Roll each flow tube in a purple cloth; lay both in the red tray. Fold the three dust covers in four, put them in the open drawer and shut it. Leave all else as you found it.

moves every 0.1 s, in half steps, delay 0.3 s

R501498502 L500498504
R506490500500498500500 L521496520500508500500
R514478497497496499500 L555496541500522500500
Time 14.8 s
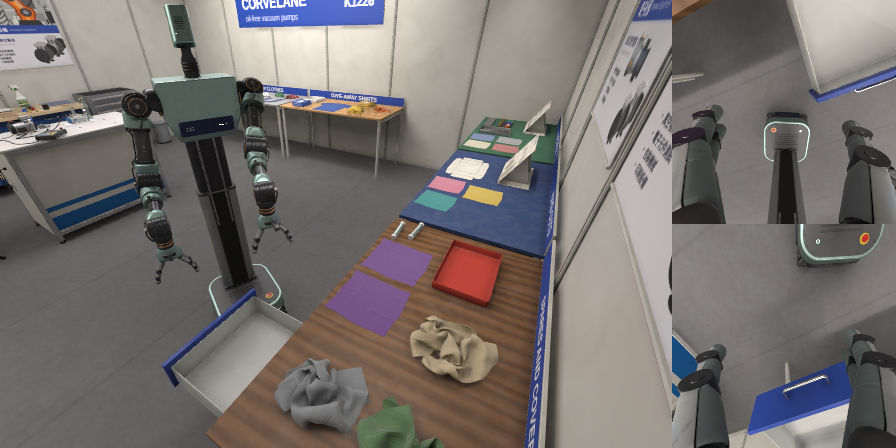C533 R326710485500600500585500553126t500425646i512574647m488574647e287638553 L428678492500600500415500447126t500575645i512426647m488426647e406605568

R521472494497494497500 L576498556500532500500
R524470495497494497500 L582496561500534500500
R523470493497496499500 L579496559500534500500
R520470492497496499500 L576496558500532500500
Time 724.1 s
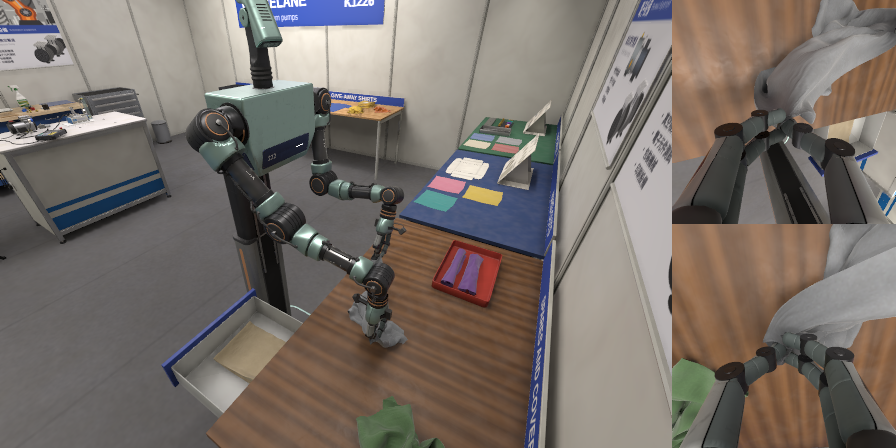C533 R522701402501600501556499583000t500494645i512507646m488505647e455618437 L534684481480593470444464426000t500506644i512494646m488495645e479635544

R520462503498498494500 L511472506495498498500
R520462503500500494500 L510470505495498498500
R520460503500500494500 L508472505497498497500
R519462504498498494500 L510472503497498497500
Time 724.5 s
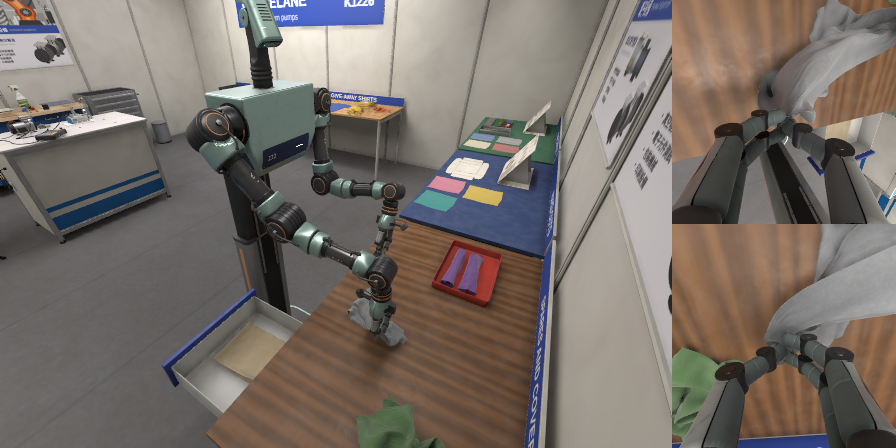C533 R526695403504600500555498583000t500494645i512507646m488505647e455618438 L536680482481593468444463426000t500506644i512494646m488495645e481636545

R520462503498498494500 L510472505497498499500
R520462503498500494500 L510472505495498498500
R522462502498500494500 L511474506495498498500
R520462503500498494500 L508474505497498499500
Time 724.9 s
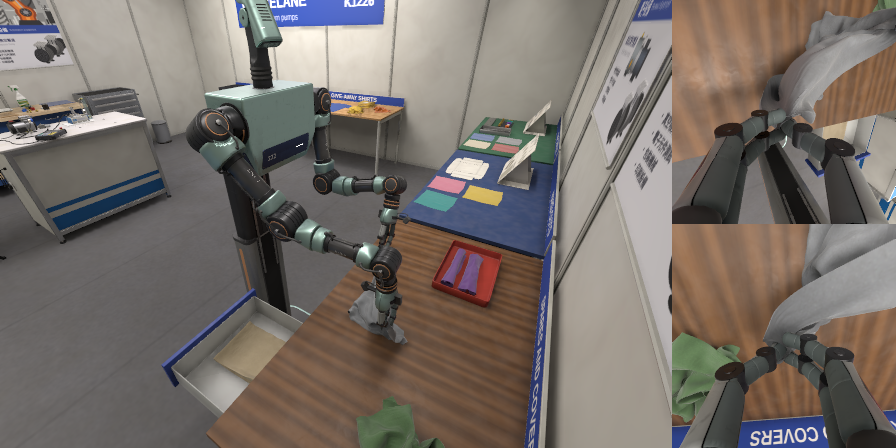C533 R531687403508600499555496584000t500494645i512507646m488505647e456618440 L538674483483592465445462426000t500506644i512494646m488495645e483636547

R519462504500498494500 L510472505497498497500
R520462503498500494500 L510472505495498498500
R520462503498500494500 L508472505495496498500
R520460503499498492500 L508472505
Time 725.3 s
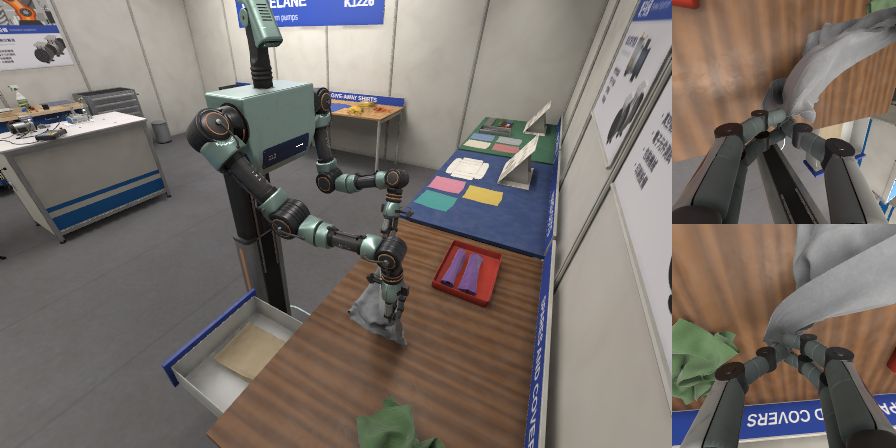C533 R537679403513599498554495584000t500494645i512507646m488505647e458616441 L541668484485591462445461426000t500506644i512494646m488495645e486635549

R519462504500498494500 L510472505497498499500
R520464503498498494500 L510472505497498497500
R520462503498500494500 L510472505497498497500
R520460501499500492500 L510472503495498498500
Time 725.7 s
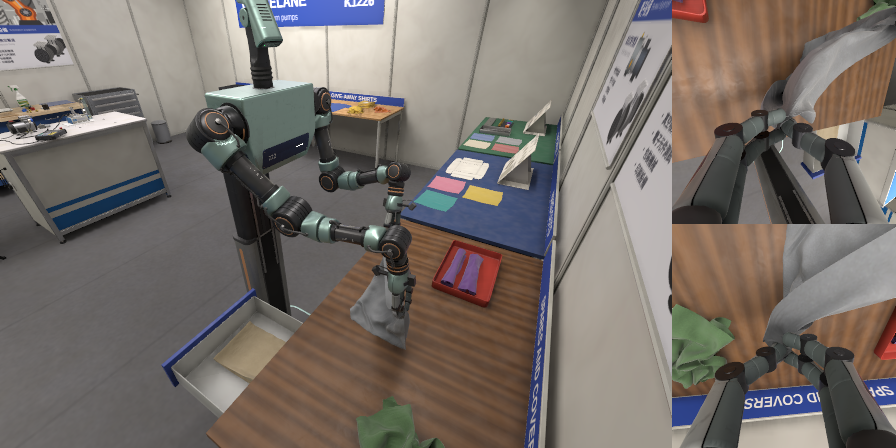C533 R542671404517598497553493585000t500494645i512507646m488505647e460615441 L544662485487590459446459426000t500506644i512494646m488495645e489635552

R520462501498498490500 L511470502494498496500
R520464501498498488500 L511470502496496495500
R522460500498498488500 L513470501496496495500
R522462500498498488500 L511470500496498495500
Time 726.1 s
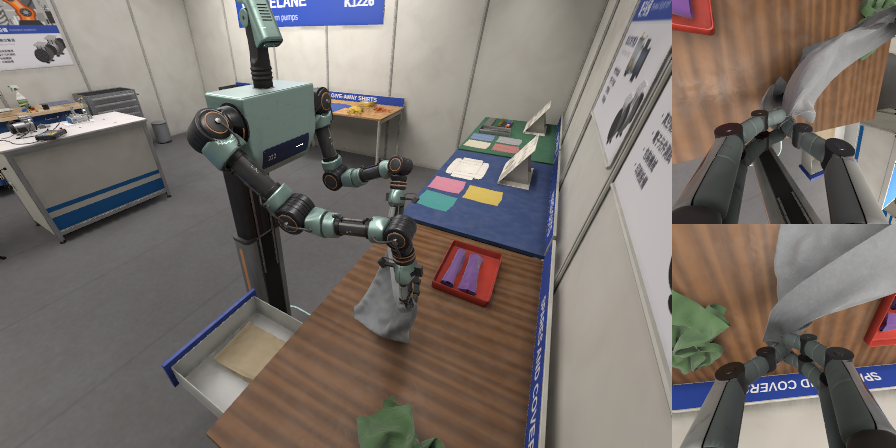C533 R547662404523597496552491585000t500494645i512507646m488505647e462613442 L547656485490589456446458427000t500506644i512494646m488495645e493634555

R522462500498498488500 L511470500496498495500
R522462500498498488500 L511470502496498495500
R522460500498498488500 L513470501494496496500
R520462501498498488500 L513470501494496496500
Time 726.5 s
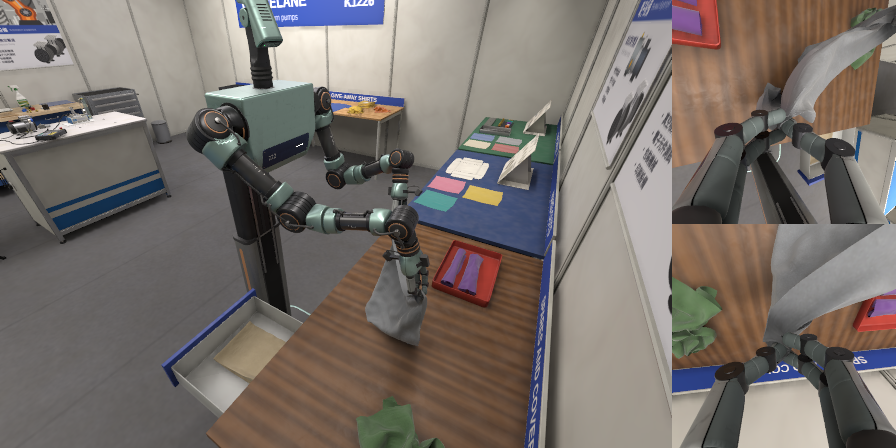C533 R552655404531595495550489586000t500494645i512507646m488505647e463612442 L550650485494588453447458427000t500506644i512494646m488495645e496633556

R520462501498498488500 L511470502496498495500
R522460500498498488500 L511470500496498495500
R522462500498500490500 L511470500496496495500
R522462500498500488500 L511470500496496495500
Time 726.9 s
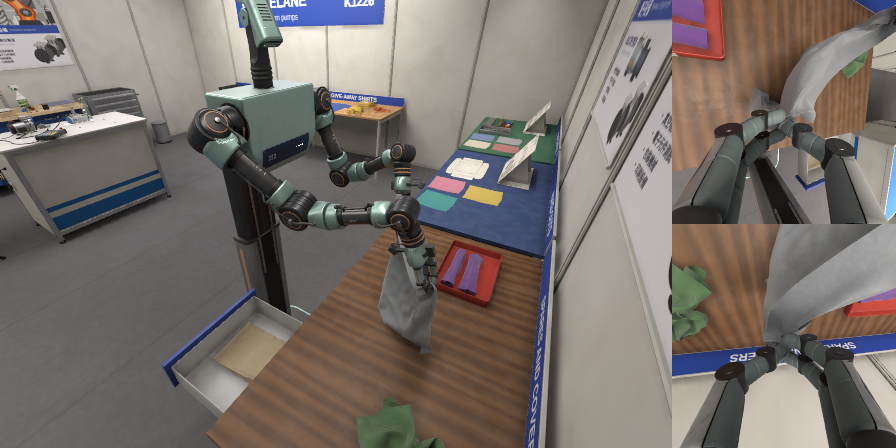C533 R558647404539592493547486587000t500494645i512507646m488505647e465610443 L554644485498587450447457427000t500506644i512494646m488495645e500632559

R522462500498498488500 L511470500496498495500
R520462501498498488500 L511470502496498495500
R520462501498498488500 L511470502496496495500
R511474500 L506480500497498497500
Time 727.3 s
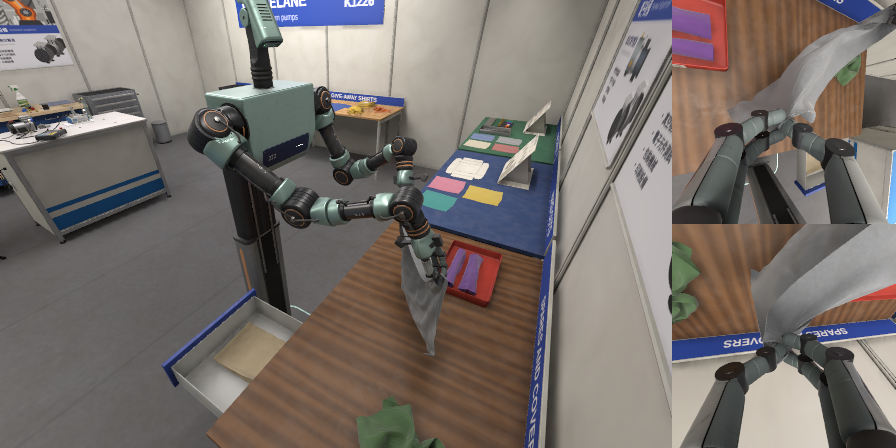C533 R563639404547588492545484588000t500494645i512507646m488505647e467608443 L557638485502585447447456427000t500506644i512494646m488495645e504630560

hold
hold
hold
L496498501
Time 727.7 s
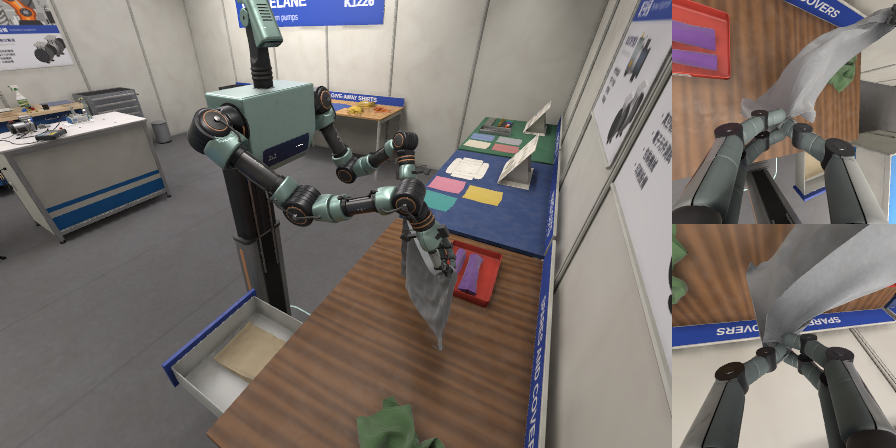C533 R567633404552585491543482588000t500494645i512507646m488505647e468606443 L559633485505584445447456427000t500506644i512494646m488495645e507629562

hold
hold
R496498500
hold
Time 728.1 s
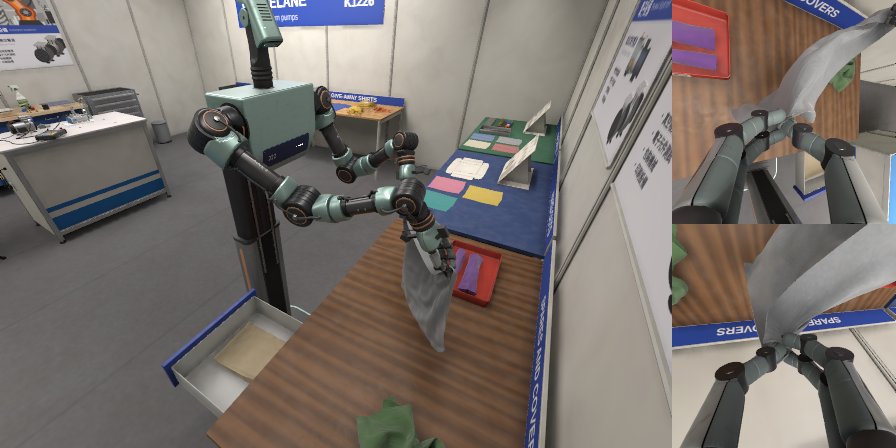C533 R567633404552585491543482588000t500494645i512507646m488505647e468606443 L559633485505584445447456427000t500506644i512494646m488495645e507629562

hold
hold
hold
hold
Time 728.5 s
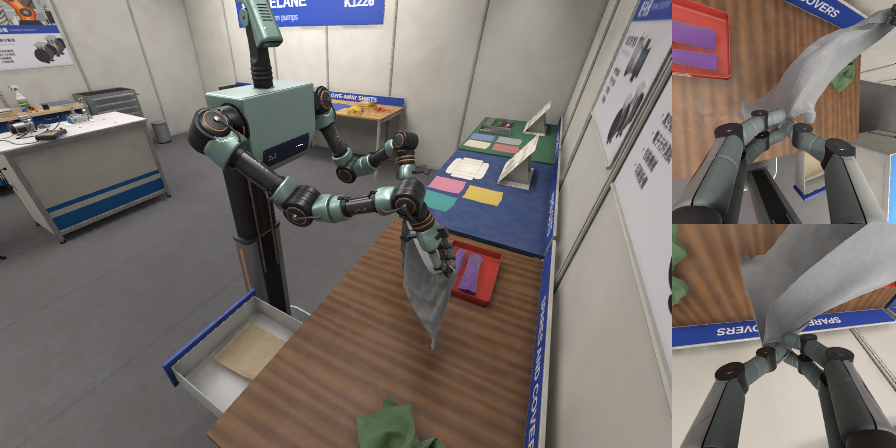C533 R567633404552585491543482588000t500494645i512507646m488505647e468606443 L559633486505584445447456427000t500506644i512494646m488495645e507629562

hold
hold
hold
hold
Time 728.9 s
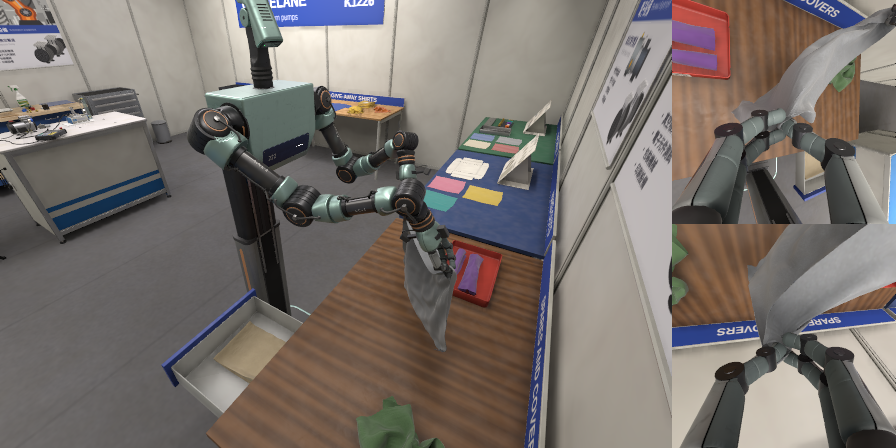C533 R567633404552585491543482588000t500494645i512507646m488505647e468606443 L559633486505584445447456427000t500506644i512494646m488495645e507629562

hold
hold
hold
hold
